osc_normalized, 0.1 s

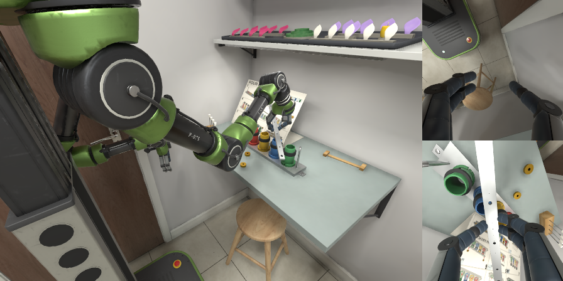R 709 -23 1038, 7 29 -95, -80 59 12, 14, tips 0 -16 145, 12 15 146, -12 15 147. L 272 270 860, 10 3 -99, 46 89 7, 56, tips 0 37 145, 12 -36 147, -12 -37 147. Base. Camera 51 -568 1484, 43 74 -52, 84 -54 -8

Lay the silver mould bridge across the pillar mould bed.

[0.012, 0.029, -0.003, -0.060, -0.001, 0.130, 1.00, 0.000, 0.000, 0.000, 0.000, 0.000, 0.000, 0.000, 0.000, 0.000, 0.000, 0.000, 0.000, 0.000, 0.000, 0.000, 0.10, 0.000, 0.000, 0.000, 0.000, 0.000, 0.000, 0.000, 0.000, 0.000, 0.000, 0.000, 0.000]
